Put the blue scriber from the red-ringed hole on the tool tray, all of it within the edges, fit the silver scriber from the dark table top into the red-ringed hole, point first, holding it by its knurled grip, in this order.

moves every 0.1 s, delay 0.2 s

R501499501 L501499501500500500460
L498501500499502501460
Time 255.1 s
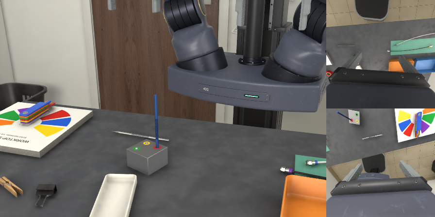C521 R485534487500600500412500547110e490467565 L555538447500600500588500453110e617467493

L494505498498505503460
R500500501 L489509496497508506500
L485513495496512509500
L481516494495514511460
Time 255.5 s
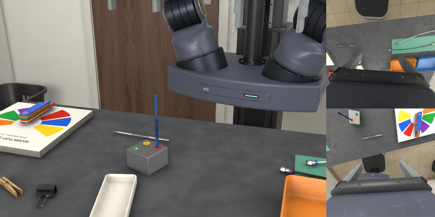C521 R485534487500600500412500547110e490467565 L552540446496600498585502447095e617467493

L479517493495515512460
L478517492495516512470
L479517491495516512500
L479517492494516512500
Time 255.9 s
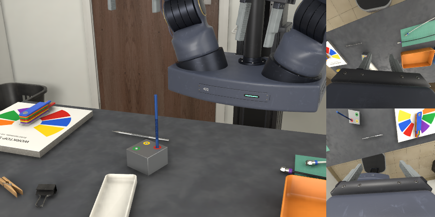C521 R485534487500600500412500547110e490467565 L544547443479598495571511430037e616467491

L478517492494516512500
L479517493494516512500
L479517492495516512500
L479517492495516512500
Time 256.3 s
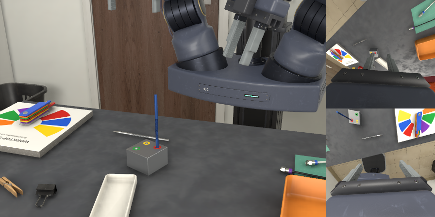C521 R485534487500600500412500547110e490467565 L535555439462592494551515415036e615469486

L478517492494516512500
L478517492494516512500
L478517492495515512500
L478517492495516512500
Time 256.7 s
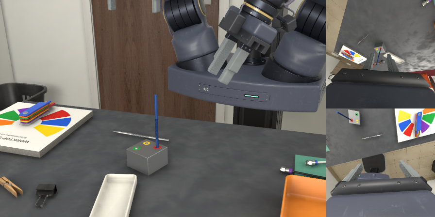C521 R485534487500600500412500547110e490467565 L526562436447585498527515405036e614474476

L478517492494516512500
L478517492494516512500
L478517492494516512500
L479516492495515512500
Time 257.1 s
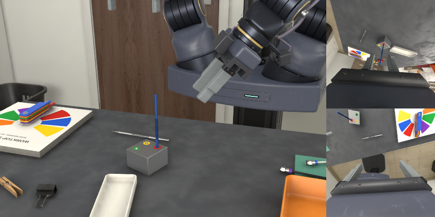C521 R485534487500600500412500547110e490467565 L517569433435576505506511401036e614482466

L479516493495515511500
L483513494496512509500
L488509496497509507500
L494504498498505504500
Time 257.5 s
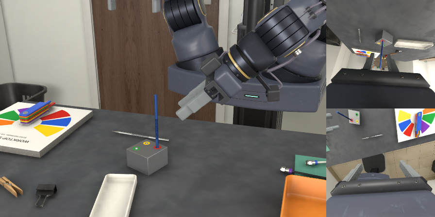C521 R485534487500600500412500547110e490467565 L508576429426566515483504402036e615498451

L497501500499502502500
hold
hold
L501500501
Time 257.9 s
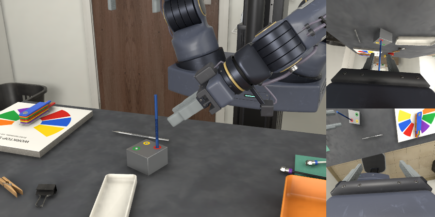C521 R485534487500600500412500547110e490467565 L506577428424562519477500403036e614505447

hold
hold
L501499502
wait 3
L494504502
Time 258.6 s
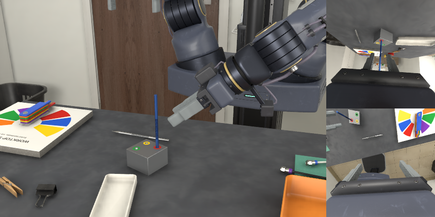C521 R485534487500600500412500547110e490467565 L506578429424562518477500403036e615505447

L488509504501500500500
L485511505
L487510504
L489508503
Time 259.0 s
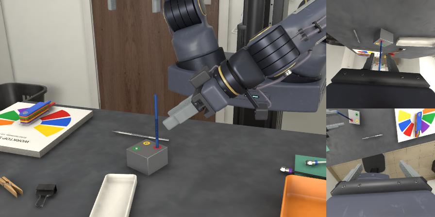C521 R485534487500600500412500547110e490467565 L503580429424562519477501403036e612507446

L491507503
L495504503
L499501502
hold
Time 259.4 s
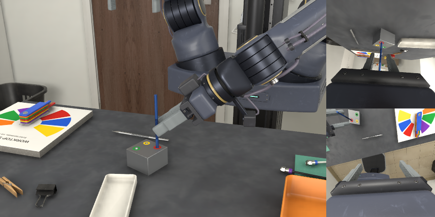C521 R485534487500600500412500547110e490467565 L498584431424562519477501403036e608510444

L500499501500500500464
hold
hold
hold
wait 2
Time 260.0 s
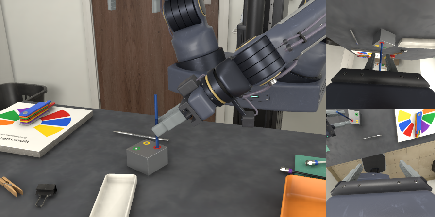C521 R485534487500600500412500547110e490467565 L498584431424562519477501403023e607510444

hold
hold
hold
hold
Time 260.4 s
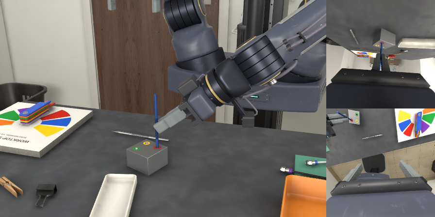C521 R485534487500600500412500547110e490467565 L498584431424562519477501403004e608510444

hold
L501499500
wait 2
L501489500
L501478500
L500467500
L500466500499501499500
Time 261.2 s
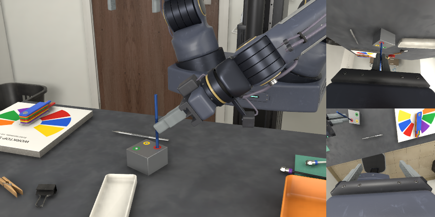C521 R485534487500600500412500547110e490467565 L498581431424562519477502403004e608508445

L498472496495504496500
L497484491491507494500
L495496489488510492500
L495504488487511490500
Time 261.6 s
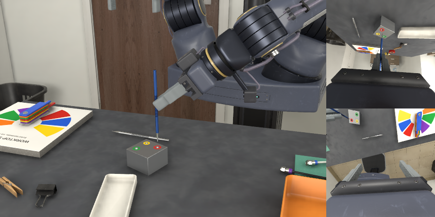C521 R485534487500600500412500547110e490467565 L498570429427565519474498404004e605500449

L494508488486511490500
L494509488486510490500
L494508487486510490500
L495508488487510490500
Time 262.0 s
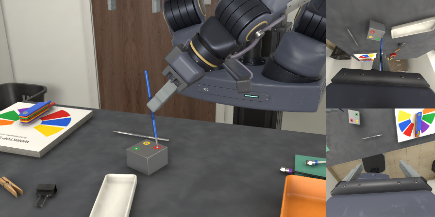C521 R485534487500600500412500547110e490467565 L496571425437576517460487409004e597500450

L495509488486511490500
L494509488486511491500
L494508487486511490500
L494508487487510490500
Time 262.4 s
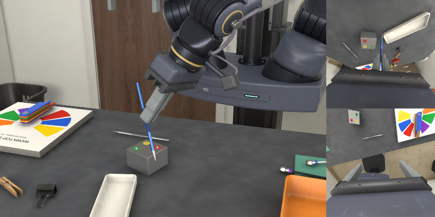C521 R485534487500600500412500547110e490467565 L493575419450586510444477420004e587501452

L494508488486511490500
L494508488486511491500
L494508488486511490500
L494508488487510490500
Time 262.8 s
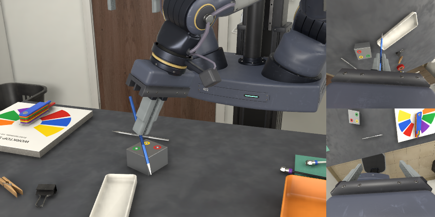C521 R485534487500600500412500547110e490467565 L490579413465594498427472438004e574505455

L494508488486510490500
L495507487486511491500
L494507488486511491500
L494508488486511490500
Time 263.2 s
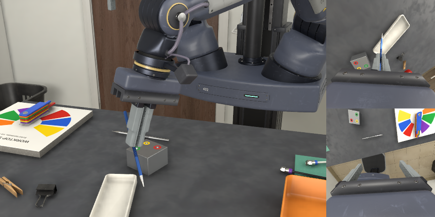C521 R485534487500600500412500547110e490467565 L487583408477596484415472455004e565509458

L494508489486511490500
L494508488486511490500
L494508487486510491500
L494508488486510491500
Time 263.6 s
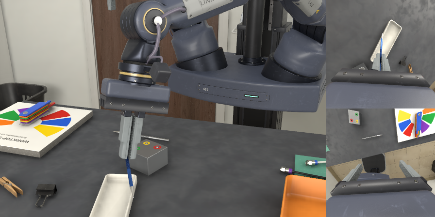C521 R485534487500600500412500547110e490467565 L485586403485594470407477472004e559513461

L494508489486511491500
L494508489486511490500
L494508489487510490500
L494506490488510491500
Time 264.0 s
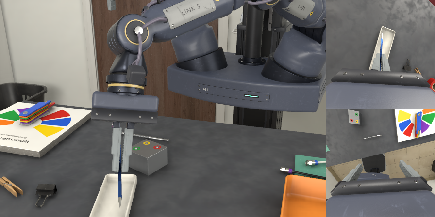C521 R485534487500600500412500547110e490467565 L481590397492587452401487493004e550519465

L496505492491508494500
L498503495493505496500
hold
L501499500499501499500
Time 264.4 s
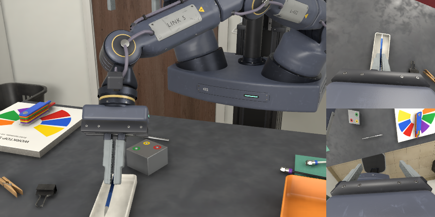C521 R485534487500600500412500547110e490467565 L479593393495580440400498506004e546524468

hold
hold
hold
hold
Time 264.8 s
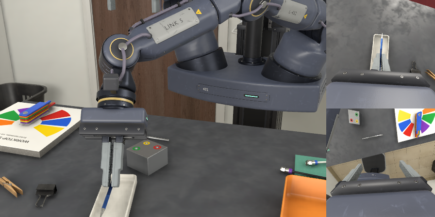C521 R485534487500600500412500547110e490467565 L479593393495579439400500508004e546524468

hold
L502499500
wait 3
L502506502
L502513503
L502517503
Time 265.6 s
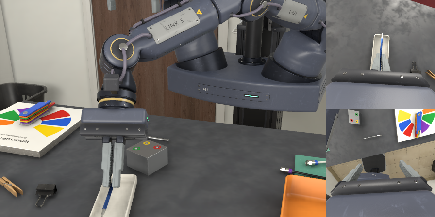C521 R485534487500600500412500547110e490467565 L479593393495579439400500508004e546524468

L501514502
L501513501
L501510500499501500516
L501506500
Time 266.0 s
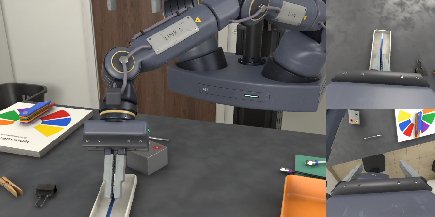C521 R485534487500600500412500547110e490467565 L479600394496579439400500507004e545526468

hold
hold
hold
hold
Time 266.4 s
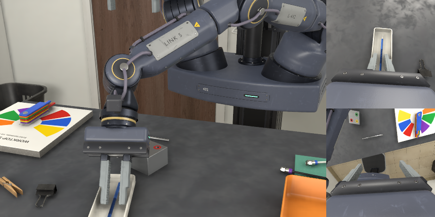C521 R485534487500600500412500547110e490467565 L479602393495578438400500508020e545528468

hold
hold
hold
hold
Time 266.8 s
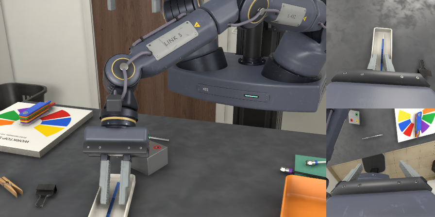C521 R485534487500600500412500547110e490467565 L479602394495578438400500508020e545528468

R502498501
hold
R502499501
hold
hold
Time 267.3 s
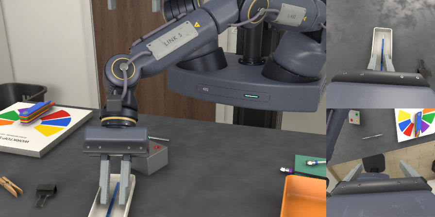C521 R485534487500600500412500547110e490467565 L479602394495578438400500508020e545528468

R502503499501497501460 L501489501
R502508498503493501460 L502477501501500501500
R502514495505489502460 L508463499503500500500
R502517494505486502460 L517459498507500499500
R503520493506483502460 L528464496513500499500
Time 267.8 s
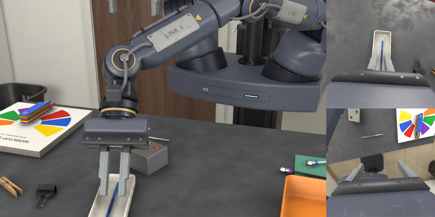C521 R485537486499600504408497540086e489468562 L480594394495579439400500508020e547522467

R503522493507482503464 L538473495517500499500
R502522491507482503500 L544481494520500499500
R502522491507482503500 L544484495520500499500
R502522492507482503500 L545485495521500498500
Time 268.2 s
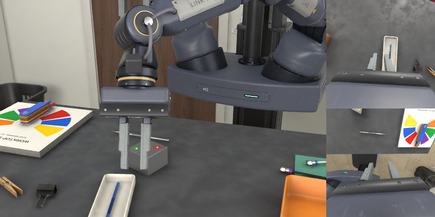C521 R486546483493599512402491516036e487470552 L493583392496590458400500509020e558513461

R502522492507482503500 L543486496520500498500
R502522492507482503500 L542486496519499499500
R502522492507483502500 L538486496518499499500
R502522492507483502500 L531489497515500499500
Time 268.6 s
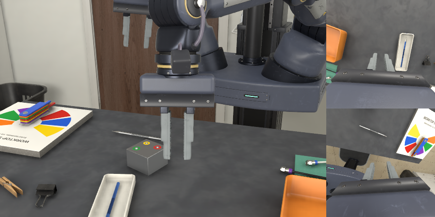C521 R486556479485597520401487489036e486473541 L510577389498599484400500508020e568515453

R501522492507482503500 L522493500510500499500
R501521492506482503500 L512497502505500499500
R501522492506482503500 L506498502
R501522491507482503500
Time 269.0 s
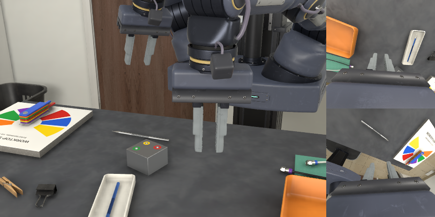C521 R486565475476594525408487463036e486478531 L519573388499600499400499508020e567522450

R502523491507482503500
R502522492507482503500
R501522492507482502500
R501522491507482502500
